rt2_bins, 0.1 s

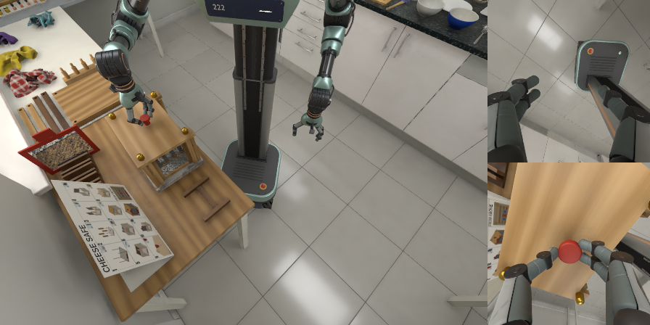R 334 -344 1065, 0 0 -100, -99 17 0, 28, tips 0 -23 145, 12 22 146, -12 23 146. L 115 289 829, 0 0 -100, 1 -100 0, 90, tips 0 54 145, 12 -53 147, -12 -53 147. Base. Camera 840 152 1734, -50 -12 -86, -20 98 -2

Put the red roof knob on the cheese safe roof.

0 128 128 126 128 128 128 228 128 128 128 128 128 128 128 128 128 128 128 128 128 128 128 73 128 128 128 128 128 128 128 128 128 128 128 128
